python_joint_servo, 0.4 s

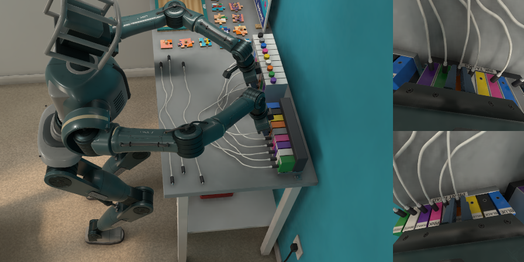R joints 102 18 -111 63 -86 65 -135, 652 -122 53, 34 0 -94, -1 100 0, 11. L joints 96 16 -100 62 84 -72 48, 652 100 53, 35 0 -94, 0 100 0, 11. Torso joints 263. Base. Camera 259 -1014 1348, 9 57 -81, 99 -11 3
right.servo_j([1.783, 0.307, -1.944, 1.099, -1.497, 1.140, -2.355])
right.gripper.move(0.011)
left.servo_j([1.678, 0.284, -1.739, 1.077, 1.466, -1.250, 0.831])
left.gripper.move(0.011)
torso.move(0.263)
base.move(0.000, 0.000, 0.000)

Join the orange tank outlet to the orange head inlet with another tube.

right.servo_j([1.781, 0.302, -1.940, 1.086, -1.485, 1.154, -2.369])
right.gripper.move(0.026)
left.servo_j([1.677, 0.279, -1.738, 1.067, 1.471, -1.257, 0.823])
left.gripper.move(0.021)
base.move(-0.001, 0.000, 0.000)
